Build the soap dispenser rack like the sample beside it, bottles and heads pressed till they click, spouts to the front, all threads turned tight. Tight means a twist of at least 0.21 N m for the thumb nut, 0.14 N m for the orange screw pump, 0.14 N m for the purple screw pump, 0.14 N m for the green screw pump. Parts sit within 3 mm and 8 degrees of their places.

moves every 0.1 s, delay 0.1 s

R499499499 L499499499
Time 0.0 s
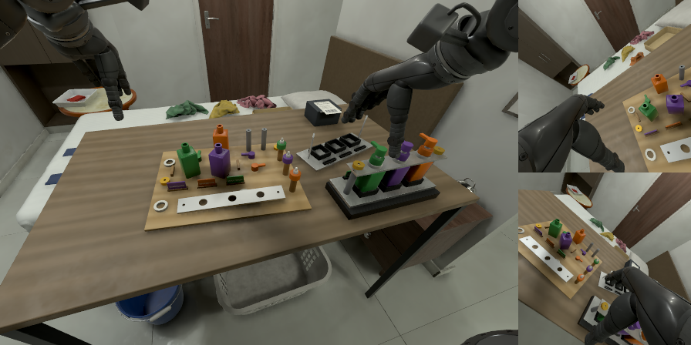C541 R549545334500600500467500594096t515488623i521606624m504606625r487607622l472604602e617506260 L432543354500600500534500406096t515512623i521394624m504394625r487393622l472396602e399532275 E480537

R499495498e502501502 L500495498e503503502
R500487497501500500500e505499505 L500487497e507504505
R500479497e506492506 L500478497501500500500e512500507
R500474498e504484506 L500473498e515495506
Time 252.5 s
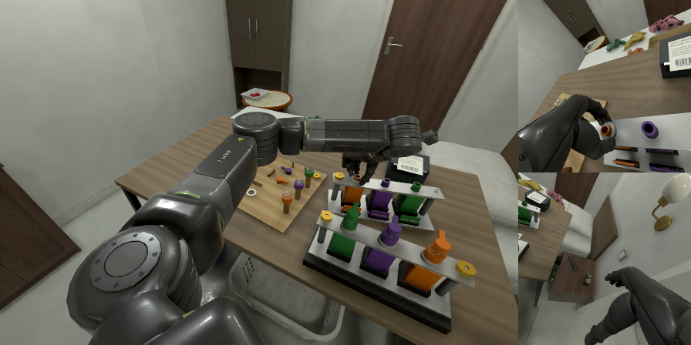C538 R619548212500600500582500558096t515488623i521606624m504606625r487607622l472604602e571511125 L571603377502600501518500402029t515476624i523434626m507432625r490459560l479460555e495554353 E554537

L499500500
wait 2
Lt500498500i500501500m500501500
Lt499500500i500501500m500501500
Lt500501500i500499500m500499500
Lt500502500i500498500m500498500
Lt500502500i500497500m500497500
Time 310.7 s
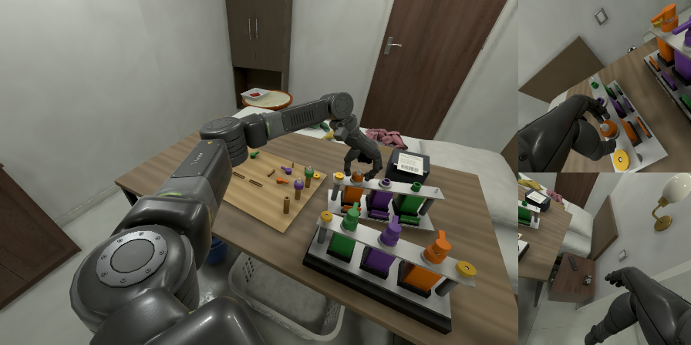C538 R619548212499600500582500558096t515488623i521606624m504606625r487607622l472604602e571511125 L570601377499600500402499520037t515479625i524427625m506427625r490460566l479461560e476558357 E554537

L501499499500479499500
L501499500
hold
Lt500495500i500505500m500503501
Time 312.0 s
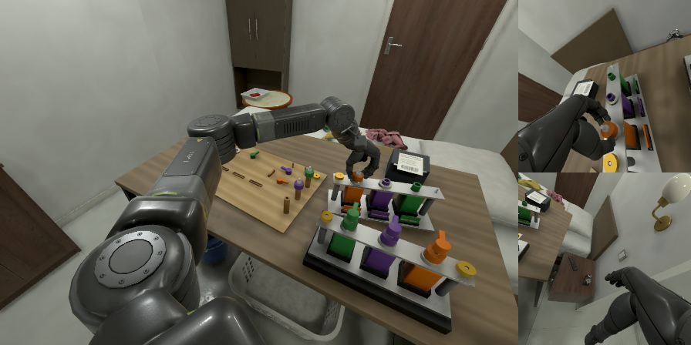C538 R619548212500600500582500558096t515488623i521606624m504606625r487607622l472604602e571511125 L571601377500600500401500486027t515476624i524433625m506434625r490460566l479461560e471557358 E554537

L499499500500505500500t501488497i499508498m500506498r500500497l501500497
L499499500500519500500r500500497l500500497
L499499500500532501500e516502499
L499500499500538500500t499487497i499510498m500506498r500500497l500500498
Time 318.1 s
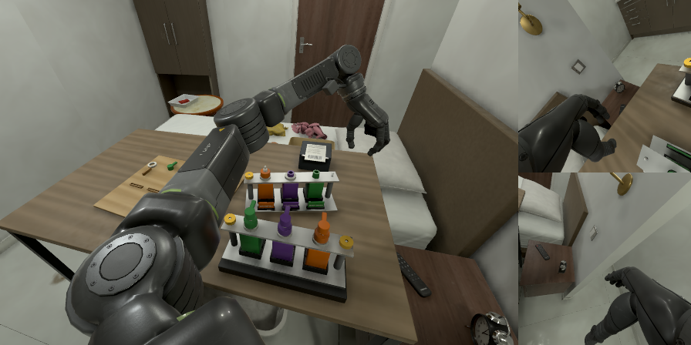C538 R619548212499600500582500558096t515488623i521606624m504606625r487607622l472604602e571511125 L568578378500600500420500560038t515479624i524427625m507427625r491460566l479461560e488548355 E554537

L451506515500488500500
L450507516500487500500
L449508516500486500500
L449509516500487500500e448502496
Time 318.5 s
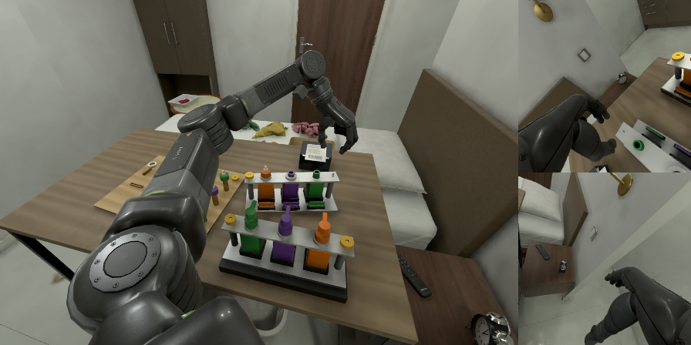C538 R619548212500600500582500558096t515488623i521606624m504606625r487607622l472604602e571511125 L548580385500600500410500544038t515479624i524427625m507427625r491460566l479461560e469552358 E554537

L449510516499487500500
L450511516499487500500
L450512516500487500500
L451513516500487500500
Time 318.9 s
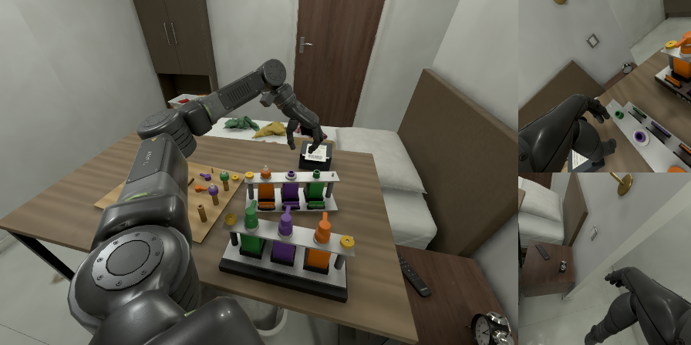C538 R619548212500600500582500558096t515488623i521606624m504606625r487607622l472604602e571511125 L527585392500600500404500526038t515479624i524427625m507427625r491460566l479461560e448553355 E554537

L451513516500486500500
L452514515500486500500
L452515515500487501500
L453517515500487501500
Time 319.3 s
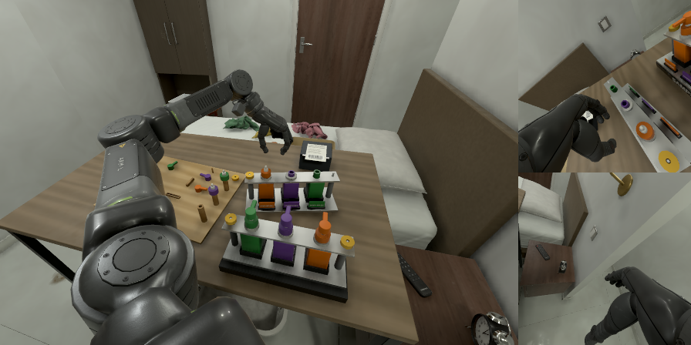C538 R619547212500600500582500558096t515488623i521606624m504606625r487607622l472604602e572511125 L509590398501600500400501509038t515479624i524427625m507427625r491460566l479461560e432553349 E554537

L453519516500487500500
L454521515500487500500
L455524515500487500500
L458528514500486501500
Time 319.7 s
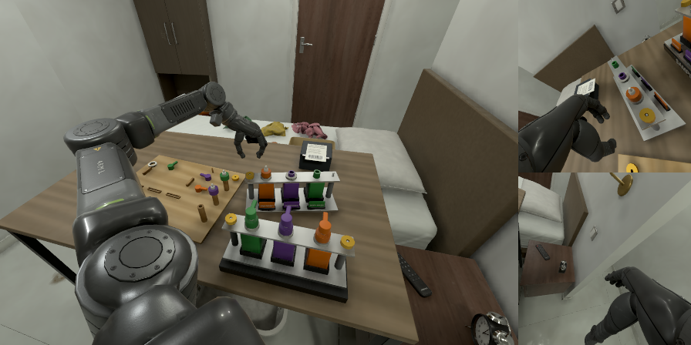C538 R619547212500600500582500558096t515488623i521606624m504606625r487607622l472604602e572511125 L487599405501600500401501488038t515479624i524426625m507427625r491460566l479461560e421551343 E554537

L466533512500487501500
L474537509500488500500
L486533505501492500500
L496525501
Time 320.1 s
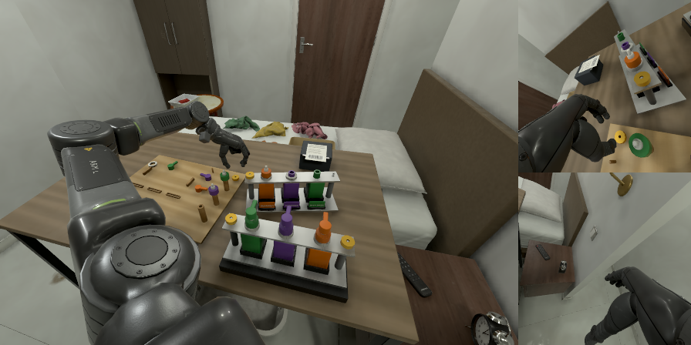C538 R619547212500600500582500558096t515488623i521606624m504606625r487607622l472604602e572511125 L473613410501600499404500471038t515479624i524427625m507427625r491460566l479461560e416549339 E554537

L502516499
L502510499
L501504500
hold
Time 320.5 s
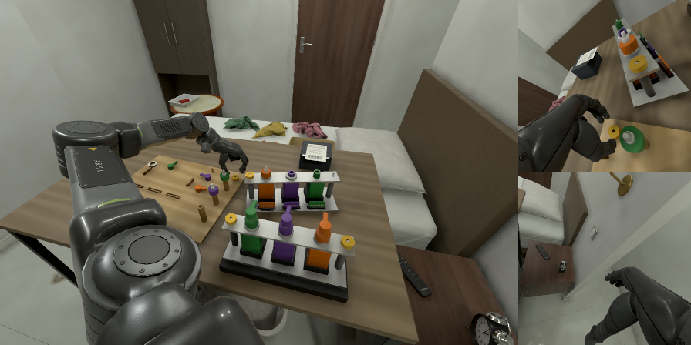C538 R619547212500600500582500558096t515488623i521606624m504606625r487607622l472604602e572511125 L473620410500600500405500469038t515479624i524427625m507427625r491460566l479461560e416550339 E554537

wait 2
L502499500
L503499500
L504499500
L504499500
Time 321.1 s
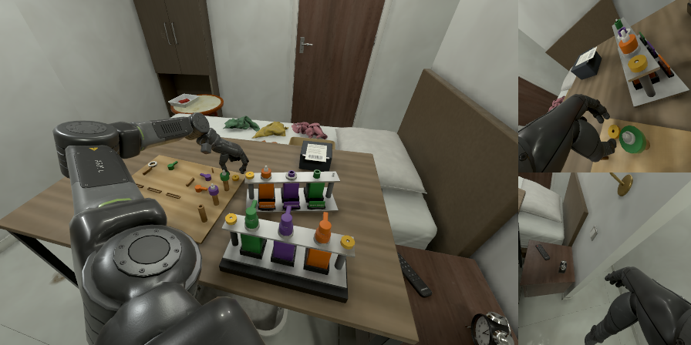C538 R619547212500600500582500558096t515488623i521606624m504606625r487607622l472604602e572511125 L473620410500600500405500469038t515479624i524427625m507427625r491460566l479461560e417550339 E554537

hold
hold
hold
L501503499
L500507499
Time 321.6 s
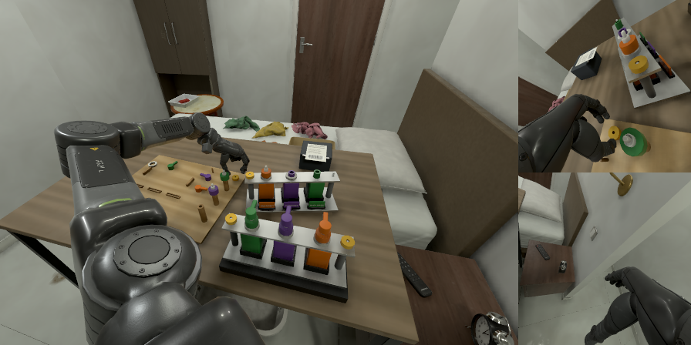C538 R619547212500600500582500558096t515488623i521606624m504606625r487607622l472604602e572511125 L474620410500600500405500469038t515479624i524427625m507427625r491460566l479461560e417550340 E554537

L500512499
L501513500t500499500i500503500m500502500
L502511499i500501500m500501500
L501506500t500495500i500503500m500503500r499500499l500499499
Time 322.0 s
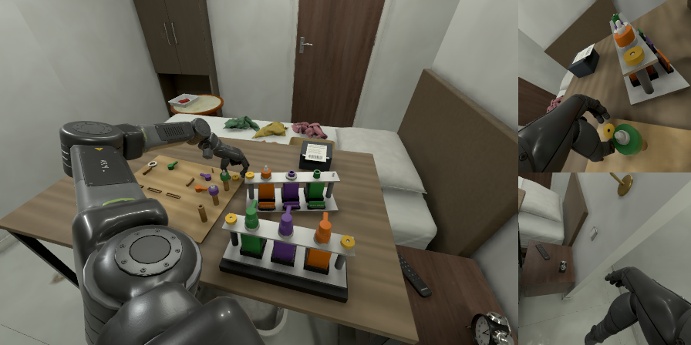C538 R619547212500600500582500558096t515488623i521606624m504606625r487607622l472604602e572511125 L473625410500600500405500469036t516479624i524428625m507428625r491460566l479461560e418550340 E554537

L501502499t499497500i500503500m500503500r499500500l500499500
Lt500498500i500502500m500502500
Li500501500m500501500r500500501l500500501
L501499500t500498500i500501500m500501500l501500500
Lt500494499i500503499m500503499r500500498l501500498
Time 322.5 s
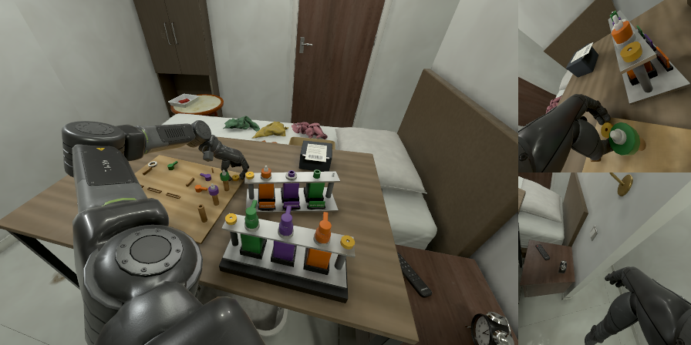C538 R619547212500600500582500558096t515488623i521606624m504606625r487607622l472604602e572511125 L473626409500600500405500469030t515476624i524431625m507431625r490460566l478460560e418551340 E554537

Lt500497500i500504500m500504500r501500500l500501500
Lt500498500i500504500m500504500
Lt500498501m500504501r500500501l500500501
Lt500503500i500504500m500499500
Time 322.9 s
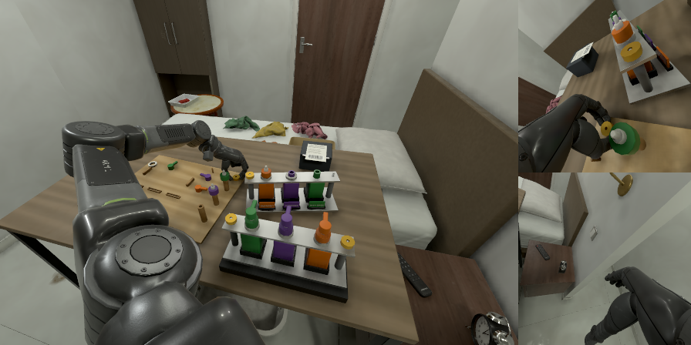C538 R619547212500600500582500558096t515488623i521606624m504606625r487607622l472604602e572511125 L473626410500600500405500469024t515473624i524434625m507434625r491460566l478461559e418551340 E554537

Lt500502500i500504500
Lt500497500i500499500m500502500
Lt500492499i500501499m500505499r500500498l500500499
Lt500493499i500500499r500500497l500500497
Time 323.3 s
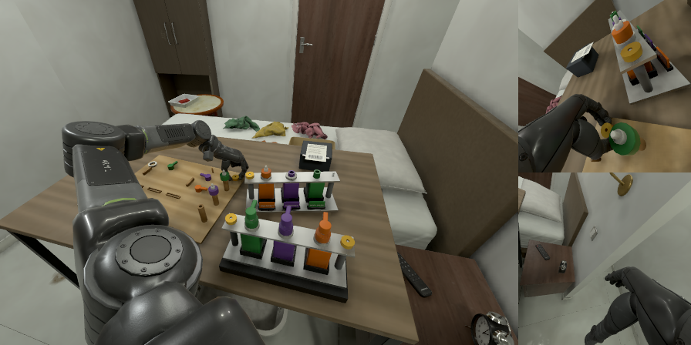C538 R619547212500600500582500558096t515488623i521606624m504606625r487607622l472604602e572511125 L473626410500600500405500469024t515474624i524437625m507434625r490460566l479461560e418551341 E554537

Li500502500r500500497
Lt500494499m499504499r500500497l501499497
Lt500493498i499503499m499505498r500500497
Lt500492498r500500497l501499498
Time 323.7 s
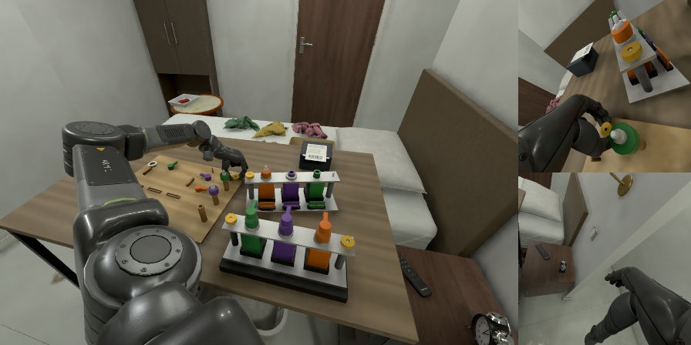C538 R619547212500600500582500558096t515488623i521606624m504606625r487607622l472604602e572511125 L473626410500600500405500469021t515472624i524436625m506435625r490460563l479460557e418551340 E554537

Lm500505498r500500497l500500498
Ll500500498
hold
Lr500499498l500499498
hold
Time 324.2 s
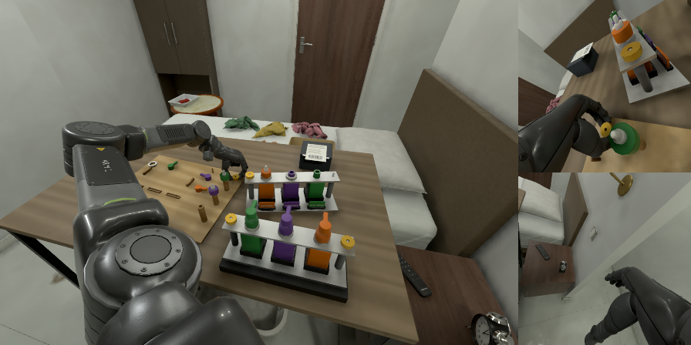C538 R619547212500600500582500558096t515488623i521606624m504606625r487607622l472604602e572511125 L473626410500600500405500469021t515472624i523437625m506436625r490460558l479459553e418551340 E554537

L500499500
Lr499499499
hold
hold
L501493499
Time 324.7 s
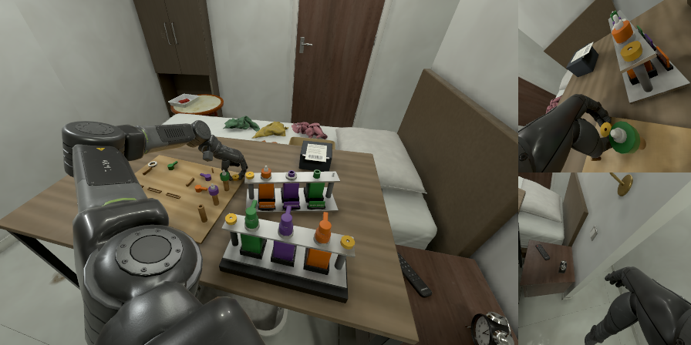C538 R619547212500600500582500558096t515488623i521606624m504606625r487607622l472604602e572511125 L473626410500600500405500469021t515472624i523437625m506436625r490458557l478459552e418551340 E554537

L501487499
L502480500
L502474500499499500500
L505465499499493500500e491497493
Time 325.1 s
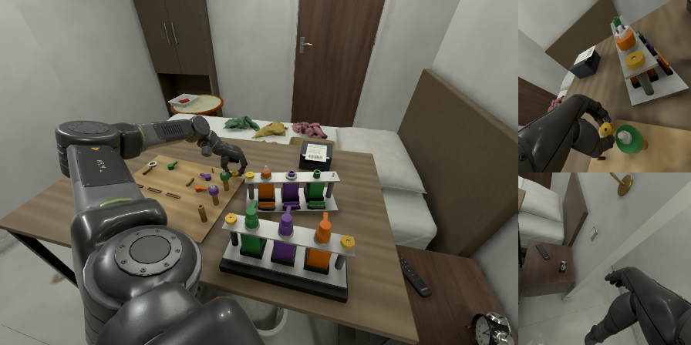C538 R619547212500600500582500558096t515488623i521606624m504606625r487607622l472604602e572511125 L473621409500600500405500469021t515472624i523437625m506436625r490458557l478459552e417550339 E554537

L509459497500487500500e488497490
L516456495500483500500e488494488
L523456493500481501500t500491498r500499499
L530460491500480501500t500490498i500503500m500506499
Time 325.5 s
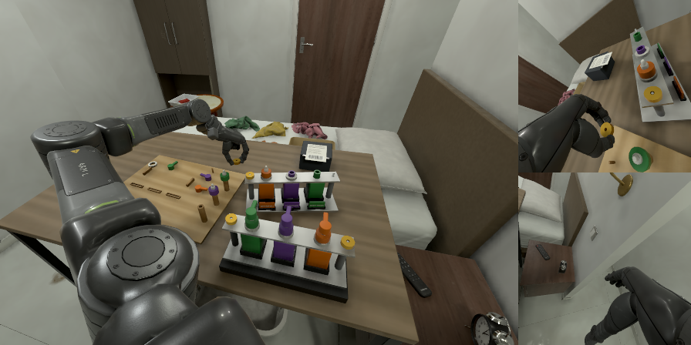C538 R619548212500600500582500558096t515488623i521606624m504606625r487607622l472604602e572511125 L477605408500600500412500452020t515472624i523437625m506436625r490458557l478459552e413548336 E554537

L534464490500480500500t500489497i500504499m500507498r500499499l500499499
L539467488500480500500t500489497
L540470487500480500500
L543474487500480500500
